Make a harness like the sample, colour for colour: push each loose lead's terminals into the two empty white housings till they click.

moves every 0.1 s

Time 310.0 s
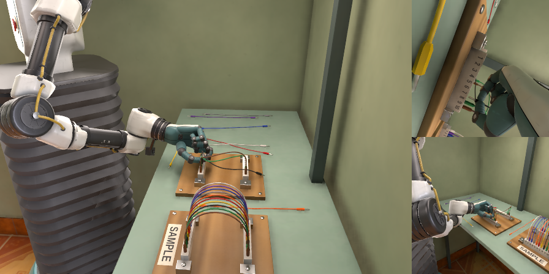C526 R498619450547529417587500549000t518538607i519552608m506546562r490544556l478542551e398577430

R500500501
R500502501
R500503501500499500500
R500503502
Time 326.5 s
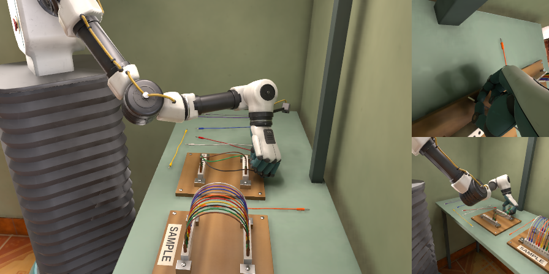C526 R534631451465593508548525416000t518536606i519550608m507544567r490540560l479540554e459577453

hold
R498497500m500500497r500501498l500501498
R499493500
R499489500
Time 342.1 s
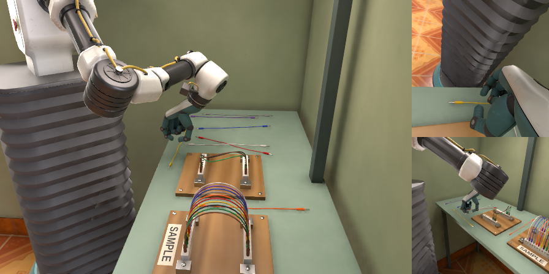C526 R476619478493597477414506551008t517531606i518564608m506543574r490540566l478539560e449559423

R491515503503496505500
R494515503501498503500
R497509502
hold
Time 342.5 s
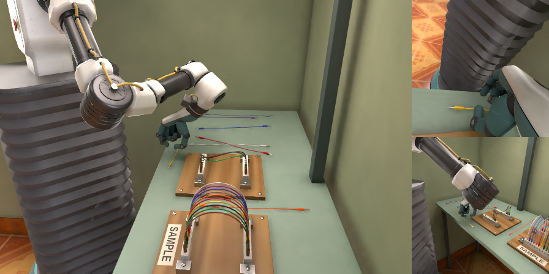C526 R473625479489597480412500547008t517531606i518564608m506543574r490540566l478539560e445567427

R500499500500500500500
hold
hold
R499506496
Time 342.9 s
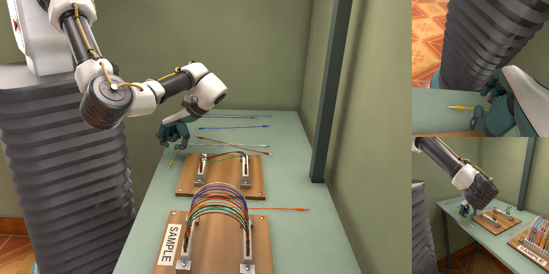C526 R473625478489597480412500547008t517531606i518564608m506543574r490540566l478539560e445567427

R498513490500501500500
R497518486
R497519485
R497517490500500499500
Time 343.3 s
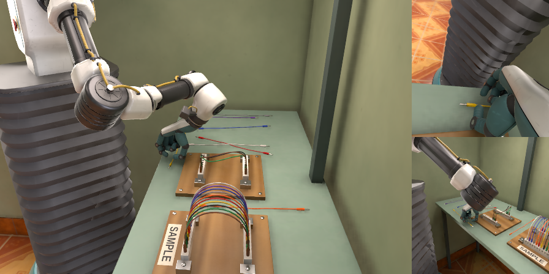C526 R473632473488597480412499548008t517531606i518564608m506543574r490540566l478539560e442567426

R498513495
R499508499
R500505500
hold
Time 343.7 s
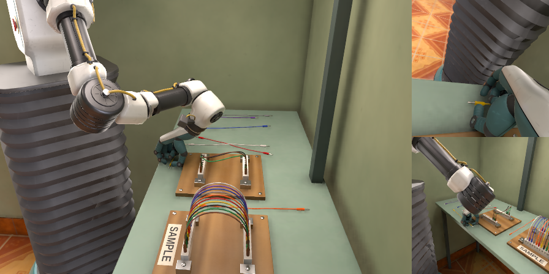C526 R472636472489597480412500548007t518532606i518564607m506543574r490540566l478539560e440569427

R501502501t500498501
Ri500499501
Rt499498502
Rt499497502
Rt499503501i500496501
hold
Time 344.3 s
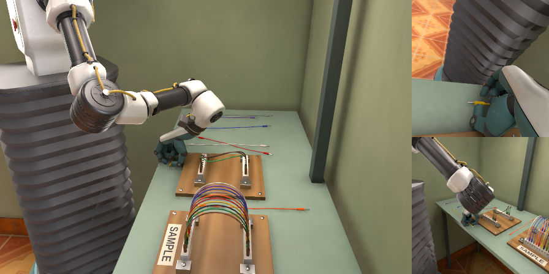C526 R472636472490598480412500548005t518532606i518562607m506543574r490540566l478539560e440570427

Ri500496501
Rt499503500i500496500
Ri500496500
Rt499498501i500496501
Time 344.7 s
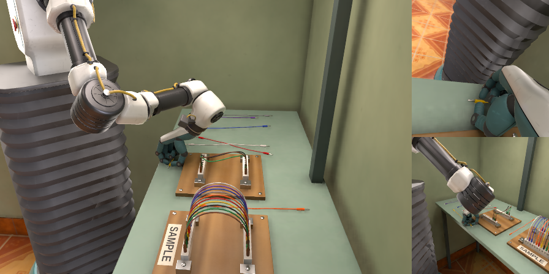C526 R472636472490597480412500548000t518535605i519557607m506543574r490540566l478539560e440570427

Ri500496501
Ri500496501
Rt499497501i500496501
Rt499499501i500498501
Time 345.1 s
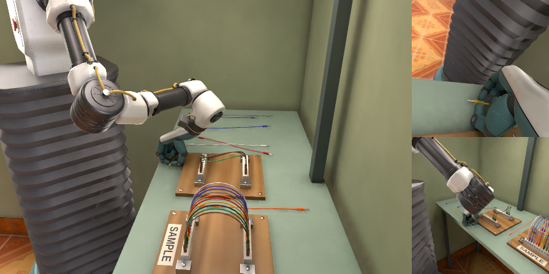C526 R472636472489598481412500548000t518534605i519553607m506543574r490540566l478539560e440570427

Rt500508497i501493496m500500499r500500499l501500499
Rt501518491i503486490m500500497r500500497l501500497
Rt503523486i505481485
Rm500500497r500500497l501501497
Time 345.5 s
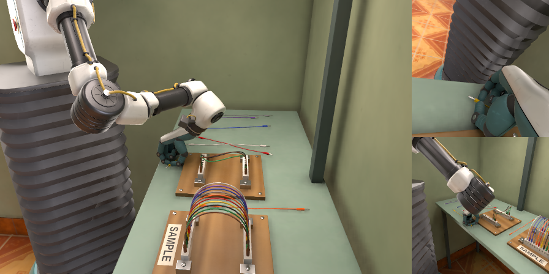C526 R472636472489597480412500548000t518537605i519552606m507543571r490540563l479539557e440570427

R499499501t503522486i505480485m500500497r500500497l501501498
R499496501m500500497l501501498
R499492501i505480484m500500497r500500497l500500498
R500487501t502521486i505481485m500500497l500500498
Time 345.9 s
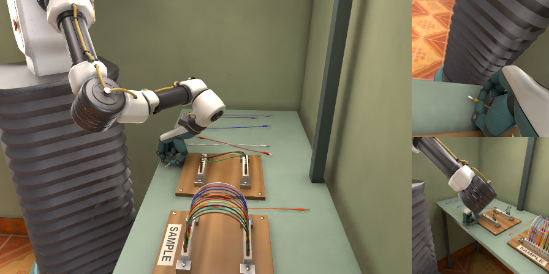C526 R472634472489597480412500548000t519537606i519552608m507543567r490540560l479540554e441568426

R500488501t501517489i503485488m500500497r500501497l500500498
Rt501512492i503488491m500500497r500501497l500501498
Rt500509494i502490493m500500497l500501498
Rm500501498r500501498
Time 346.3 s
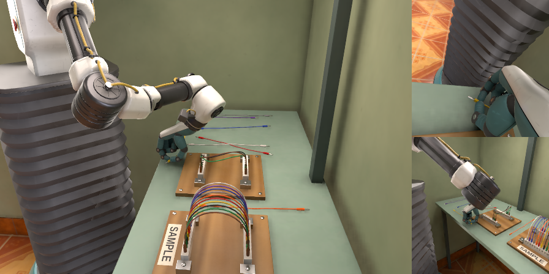C526 R472632472489597480412500548000t518537606i519552608m507544563r490541557l478541551e442565424

Rl500501499
hold
Rt501510495m500501500r500502499
hold
R500492502499501500500
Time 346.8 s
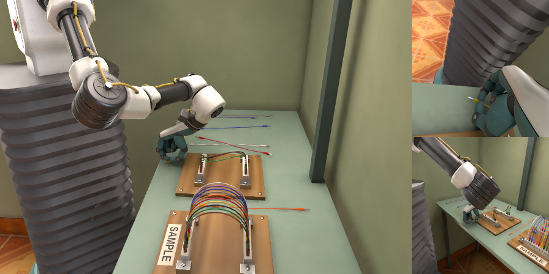C526 R472632472489597480412500548000t518537606i520552608m507545563r490543555l478542551e442565424

R502479506498501500500
R503465512496502499500
R503455519493503498500
R503450523490505496500
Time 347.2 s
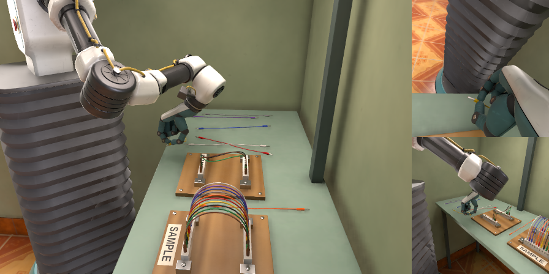C526 R473618477491596473414506551000t518537606i520552608m507545563r490543555l478542551e448558422

R504449525489506494500t501511494i502489492
R505449527491507493500t502514492i503487490
R505451529494507491500t502516490i503485488
R506452531498507489500t502518488i504483486
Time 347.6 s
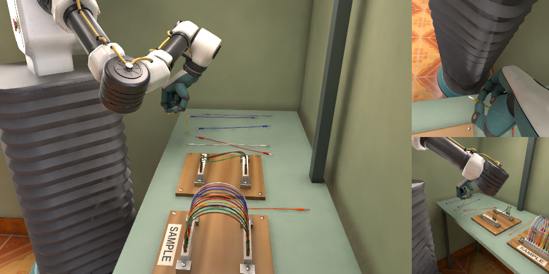C526 R476597487499593464421521557000t518537606i519552608m507545563r490543555l478542551e456557426

R506453531501507488500t503520487i505482485
R506455529502508488500t503522485i505480482
R506461525502509487500
R510470518502511487500
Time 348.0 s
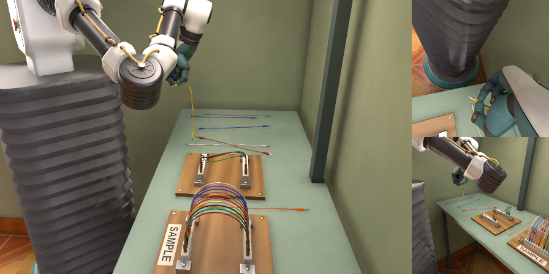C526 R479580498512593465433533567000t519537606i519552608m507545563r490543555l478542551e463558433

R515481510501513487500
R520490503499514487500t502521486i505481483
R524497498498515487500t502517490i504484487m500500499
R526500495498515487500t501512493i503487491m500501498r499501499l500501499
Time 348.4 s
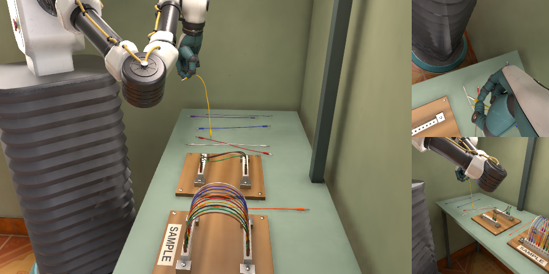C526 R488577498521590461455544578000t518537606i519552608m507545562r490543555l478542551e465557435

R527500493498515486500t501510494i503489492
R527499493499514486500t501513492i503487490m499500500
R527498492499514485500t502516491i504485488m500499501r500500501l501499501
R527498493500514485500
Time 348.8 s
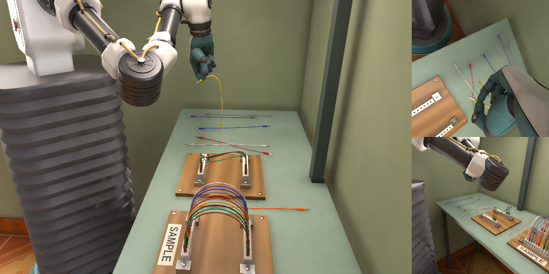C526 R500577494529584455482552584000t518537606i519552608m506545562r490544555l478542550e464555432

R528498494501514485500
R528499496502513486500t502518489i504483486
R529500497503513486500t502520487i505481484
R528500497504514486500t502522485i505480482
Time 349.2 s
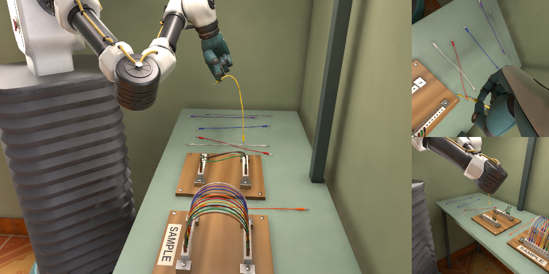C526 R512577491536579451508549587000t518537606i519552608m507545562r490544556l478542551e462558431

R528500495504514485500
R527500493503513484500t503522485
R527499492502513484500
R526498491502512484500
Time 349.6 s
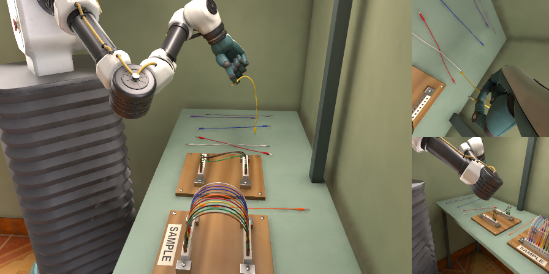C526 R524577487543573447535541585000t518538606i519552608m507545562r490544556l478542551e458564433

R526497490503512484500
R527497490503512484500
R529497490504512484500
R531498491504512484500
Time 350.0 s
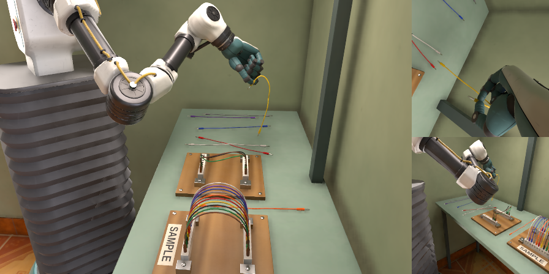C526 R536576482549566443556526578000t518538606i519552608m507545562r490544556l478542551e455568436

R532499491504512484500
R532500491503512484500
R530501491502511483500
R525507492501509484500
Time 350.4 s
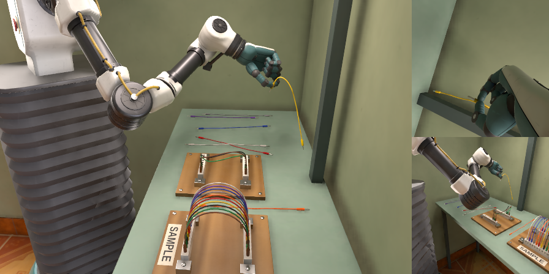C526 R549576478553557437572508568000t518538606i519552608m507545562r490544556l478542551e453576444

R517516493500507487500
R507526494499505490500
R494536494498504494500
R481540492498503497500t502520486
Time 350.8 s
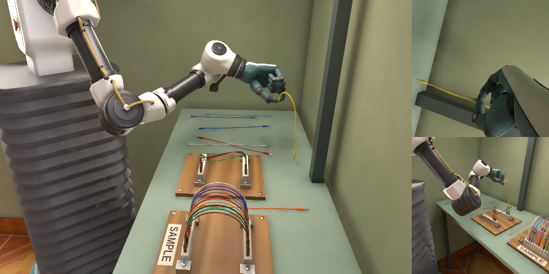C526 R551588475554550433578500563000t518538606i519552608m507545562r490544556l478542551e446583448

R470540489498504499500t502516489i504484486r500500499l500500499
R462534485498505499500t501512493i503487490m500501499r500500498l500501499
R457528482498506499500t501510494i503489491r500500499
R453522481497506499500t501513492i503487489
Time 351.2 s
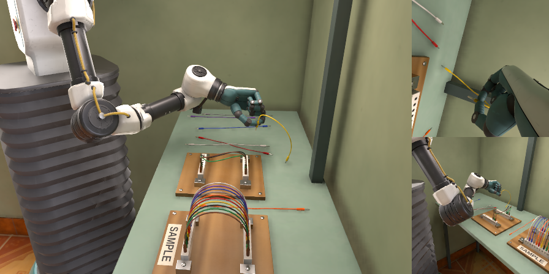C526 R535602468550548428582501557000t518537606i519552608m507546561r490544555l478543550e431585442

R450517481497507498500t502515491i504485488m500499501r500500501l500499501
R448513482497507498500t502518489i504483486
R447509484498506497500t502520487i505481484
R447505487497504497500t502522485i505480481l501500500
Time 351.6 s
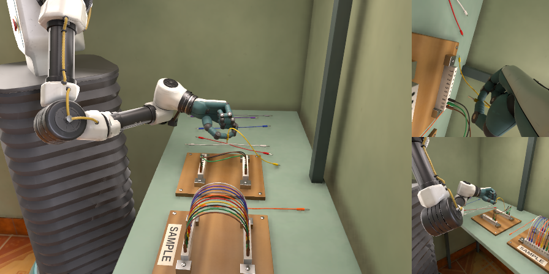C526 R516607461546544423586500551000t518537606i519552608m507545562r490543556l477542551e414583435

R449501490497503497500
R455501491496503497500
R466504491495502496500
R481510492493500497500
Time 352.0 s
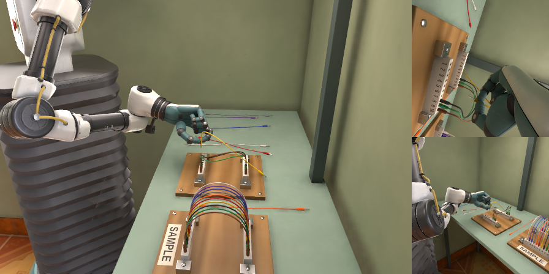C526 R497608456545536419588498548000t518537606i519552608m507545562r490543556l478542551e397579432

R495517492493499498500t503520487i505480483
R504519492494499499500t502516490i504483486m500501499r500500499
R506519493496499499500t501512493i503487490r500501498l500501499
R505515495t500509495i502490492r500500499
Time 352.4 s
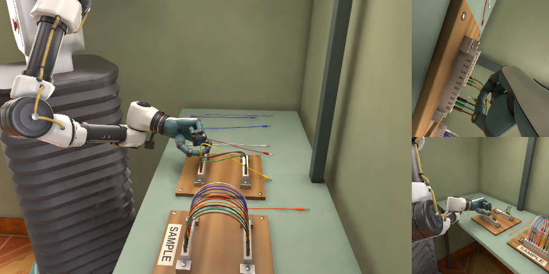C526 R498616452547529417587499549000t518537606i519552608m507546561r490544555l478543550e396578432

R503511498
R502506500m500500501r500500501l500499501
hold
hold
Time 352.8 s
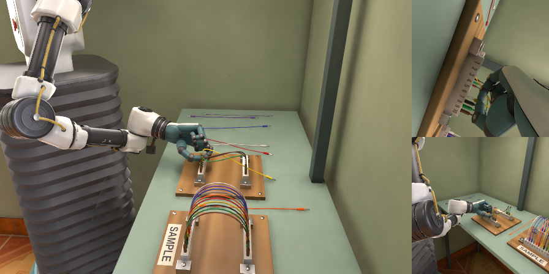C526 R498618452547529417587499549000t518537606i520552608m507546562r490544555l478542550e397579432

hold
hold
hold
R500499502
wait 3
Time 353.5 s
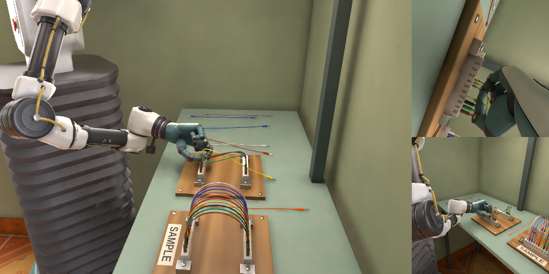C526 R498619452547529417587499549000t518537606i520552608m507546562r490544555l478542551e397579432

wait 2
R501500501
R501501501499500501500
R500502502
R500502502
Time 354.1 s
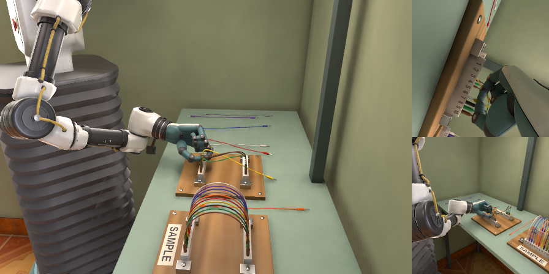C526 R498619452547529417587500549000t518537606i520552608m507546562r490544555l478542551e397579433

R500502501
R500501501t502511494i502487490m500499500r500499500l501500500
Rt502510495i502488491
Rt503513493i503486489
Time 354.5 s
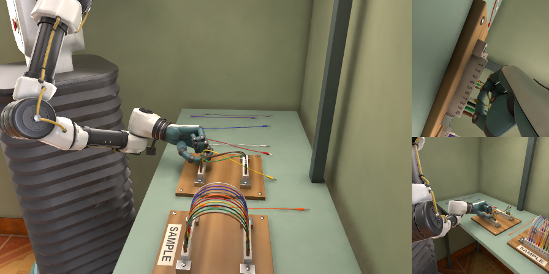C526 R498620452547529417587500549000t517537606i519552608m507545562r490543556l478542551e397580433

Rt503515491i503485487
R500500502501500500500t503511495i503488491r499501499
R500502503502500501500t502511494i503488490
R500504503503500502500t503514492i504486488
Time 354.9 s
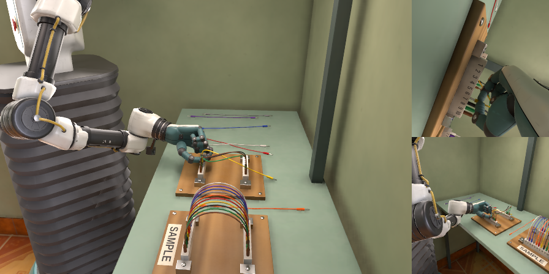C526 R498620452547530417587500549000t518537606i519552608m507545562r490544555l478542551e396580433

R501505503503500502500t503516490i504484486
R501504502502500501500t504519489i505482484r500500501
R500503502t504521487i505480482
Rt505522486i506479481
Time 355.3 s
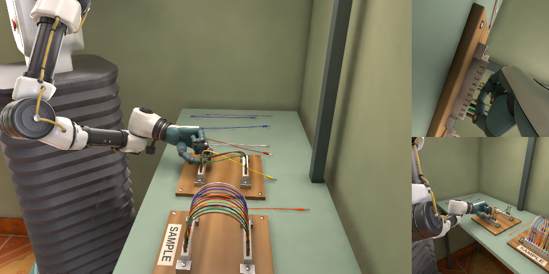C526 R498621452547533418587500550000t517537606i519552608m507545562r490544556l478542551e397580433

hold
hold
R501500502t504517490i504483486
R501499502t501506497i501494496
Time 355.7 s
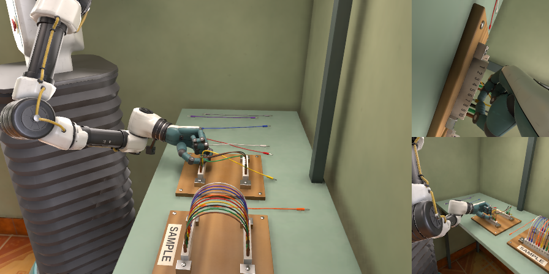C526 R498622452547534418587500550000t517537606i519552608m507545562r490544556l478542551e397580433

R501498502t500499500i500501500
R501497501t500497500i500503500
R501493501501500500500t500495500i499506500
R500490500502500501500t500494501i499508500m500499505r500498503l500498504
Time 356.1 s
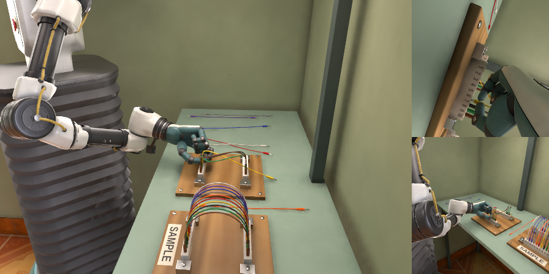C526 R499621453547534418587500550001t517534606i519555608m507545562r490544556l478542551e397579432

R499488500m500499506r500499503l500499503
R499489500t501501501m500500506r500499505l501498506
Rt501503500m499500506r500499503l501500503
Rm499500506r500497504l500500503
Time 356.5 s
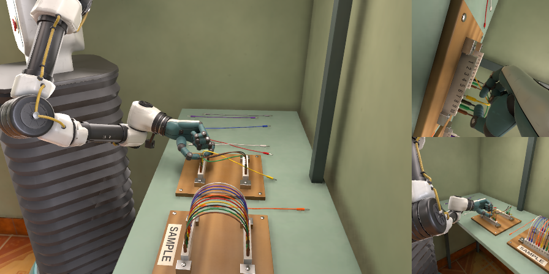C526 R498617452546536419587500550005t517532607i518561608m507544570r490542561l478540556e398577430

Rm500499504r500498504l500500502
Rm500500502
Rm500500501l501500501
Rt500504500i501495500r500501501l501499502
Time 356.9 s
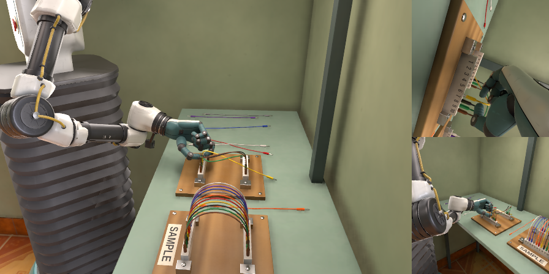C526 R498617452546536419587500550003t518534606i518561608m506543574r490540565l478540558e398577430

hold
Ri501494500r500500501
Rt500502500i500494500
Ri500495499
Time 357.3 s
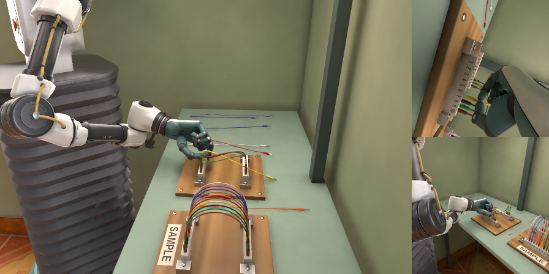C526 R498617452546536419587500550000t518538607i519553609m506543574r490540566l479539560e398577430

Rt500502500
Rt500503500i501495499
R499498502t500504500i501495499
Rt500505499i501495498
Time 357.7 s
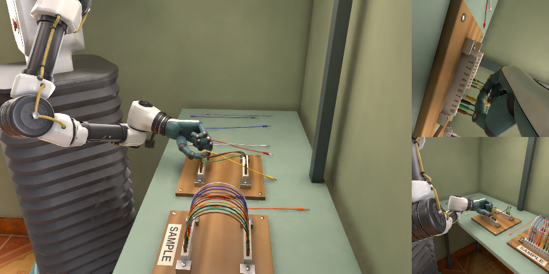C526 R498617452546536419587500550000t518539608i519551609m506543574r490540566l479539560e397577430

R500500501t500505496i501495496l500500499
R500503500t502515490i503486489m500500498r500500498l500501498
R500505500t503523483i505479482m500500497r500500497l501500497
R500507500t504525481i506477480m500500497r500500497l501501497
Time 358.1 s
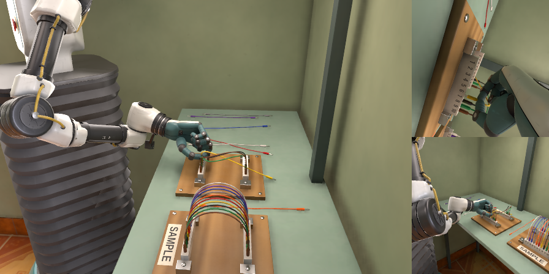C526 R498618452547535419587500550000t518540607i519551608m506543572r490540564l479539558e397577430

R500508500m500500497r500500497
R500510499i506478481m500500497r500500497l501500497
R500511499m500500497r500500497l500500498
R501511499m500500497r500500497l500500498
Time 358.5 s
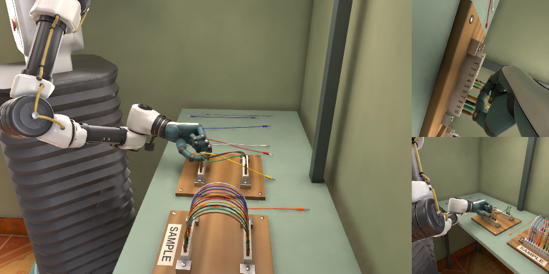C526 R498619452547535419587500550000t518540607i519551608m506543568r490540560l479540554e397578430

Rm500500497r500501497l500500498
Rm500500497l500501498
Rm500500497r500501498l500501498
Rm500501498r500501498
R500507500
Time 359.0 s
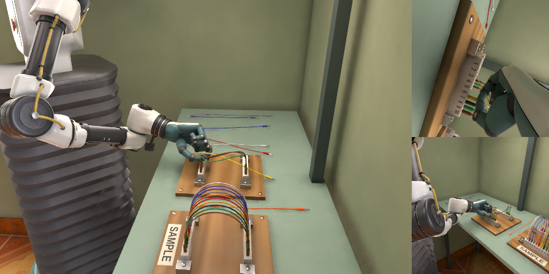C526 R498619452547535419587500550000t518540607i519551608m506544564r490541557l478541552e398578430

R500504500t503517487i504485487m500500502r500500501l500500501
R500500501t501503497i501500496m500497504r500499504l501499505
R500497502t500492500i499511499m500499506r500499507l500499504
R499493504t499489501i498513500
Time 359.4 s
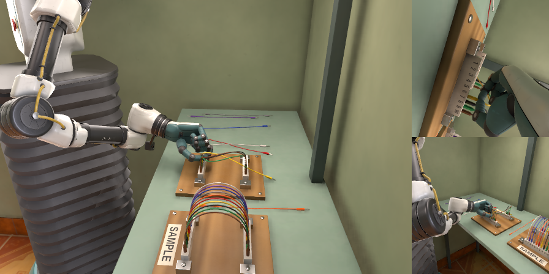C526 R498619452546536419587500550000t518539605i519554606m506542568r490540561l479540555e397577430

R496490509t500488502i498512502m500501506r500500504l500500502
R493488514500501499500t500495500i499504501m500501505
R492485518500503499500r500500502
R493483517501505499500t500501500l500500502
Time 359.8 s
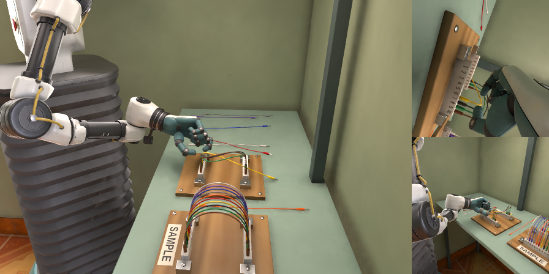C526 R496615456545536418588499548010t518529606i518564608m506544574r490540565l478540557e394580435

R499486512503509499500t500501500i500499500
R505491506505513499500
R511497502506516499500
R516503500506517499500
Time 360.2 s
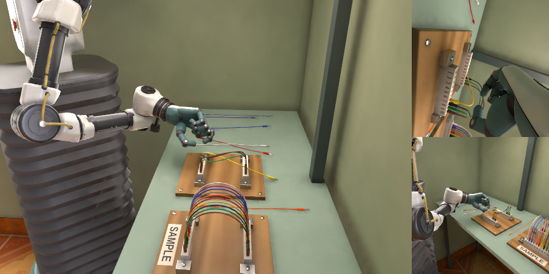C526 R496611459532541414594496533008t518530607i518564608m506544574r490540566l478540559e396587445

R526508500506518500500l501499501
R535511500506518501500
R545511500505517502500
R551509500505517502500
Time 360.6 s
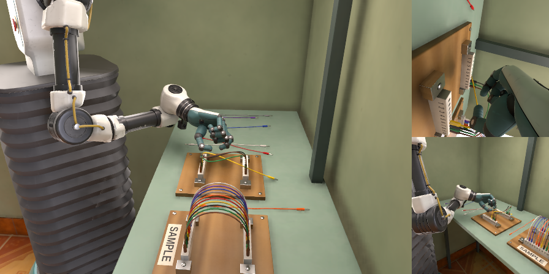C526 R509616458509548413600495508008t518530606i518564608m506544574r490540566l479539560e414594455

R553503499506518502500
R549498497507518503500
R538494497506516502500
R527493498505512501500
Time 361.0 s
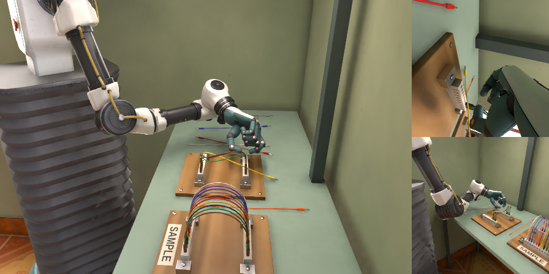C526 R528617457486555418598499482008t518530606i518564608m506544574r490540566l479539560e439592466

R514494499503506501500
hold
hold
hold
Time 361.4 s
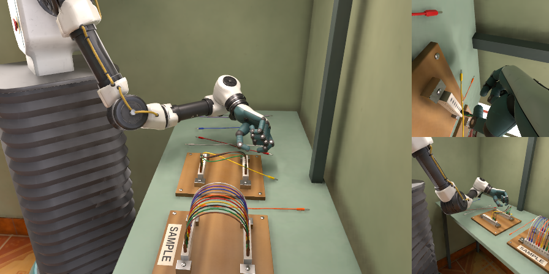C526 R531616457480557420597501477008t518530606i518564608m506544574r490540566l479539560e445591469

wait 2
R499499500
hold
R498499500
hold
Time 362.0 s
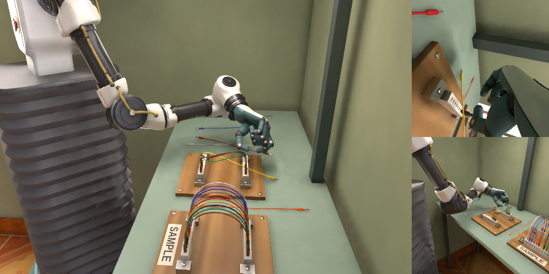C526 R531616456481557420597501477008t518530606i518564608m506544574r490540566l479539560e444591468

hold
hold
R500499497503503496500
R500499492507505492500
R501499489510507489500
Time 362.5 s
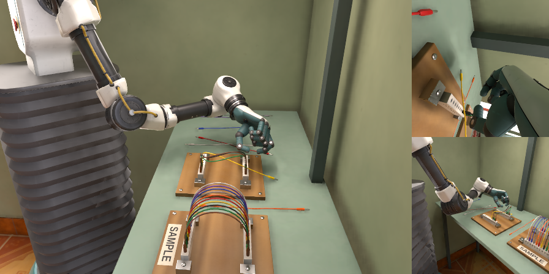C526 R531617455481562424596497474008t518530606i518564608m506544574r490540566l479539560e444590466

R501498488512508488500
R501498489512509487500
R500497490513509487500
R500497491513509488500
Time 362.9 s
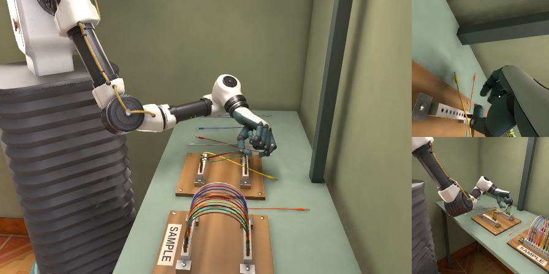C526 R532617451485577438591486461008t518530606i518564608m506544574r490540566l479539560e444588457

R501495492513509488500
R501495493513509488500
R501495495513509489500
R500495496513510489500
